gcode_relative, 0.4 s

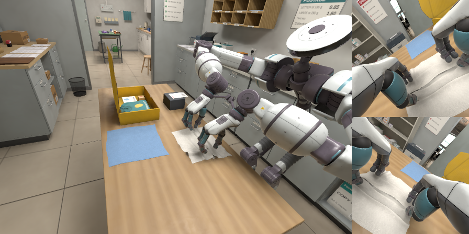R 723 -78 44, 3 1 -100, 100 6 3, 12, tips 21 42 153, 30 74 155, 6 73 154. L 727 90 44, 2 0 -100, -100 4 -2, 41, tips 22 -28 153, 30 -89 154, 6 -90 154. Base. Camera 1122 535 525, -37 -77 -52, -92 39 7

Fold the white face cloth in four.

T1 G91 G1 X0.5 Y0.9 Z-1.2 A-0.1 B-0.4 C0.0 S21.5
T1 M100 (thumb) 0.4 -4.1 0.9
T1 M100 (index) -0.5 3.8 -0.1
T1 M100 (middle) 0.0 3.9 0.0
T2 G91 G1 X0.3 Y-0.1 Z-1.6 A0.1 B-0.3 C0.0 S37.2
T2 M100 (thumb) -0.2 -5.4 -0.5
T2 M100 (index) 0.0 1.7 0.0
T2 M100 (middle) 0.0 1.2 0.0
